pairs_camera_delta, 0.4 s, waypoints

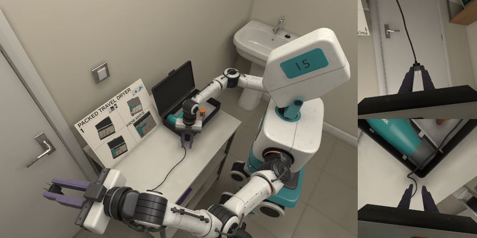R 42 143 1251, -5 78 63, 99 11 -6, 30. L -301 171 560, -94 -6 33, -26 75 -61, 23. Base. Camera 1106, 2 -63 -78

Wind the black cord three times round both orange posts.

R: position x=-8 y=+12 z=+15 rotation rx=+4.5 ry=-0.3 rz=-1.1 | L: position x=+1 y=+1 z=+0 grip=-23 | base forward=+0 left=+0 turn_left=+0.0
